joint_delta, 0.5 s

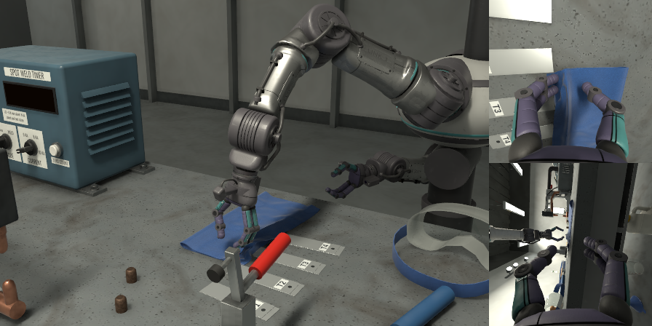R joints 5 7 114 110 3 16 -6, 206 170 866, 40 92 0, 16 -8 -98, 30, tips 0 -21 96, 8 20 97, -8 20 96. L joints 129 29 -62 88 56 -41 75, 220 540 897, 14 20 -97, 99 -10 12, 26, tips 0 19 96, 8 -18 96, -8 -19 96. Torso joints 288. Camera -191 1132 1272, 51 -79 -33, -84 -54 -2

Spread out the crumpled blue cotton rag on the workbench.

R500500500500500500500501t500500500i500500500m500500500 L411551495346429313633495t500497500i500502500m500502500
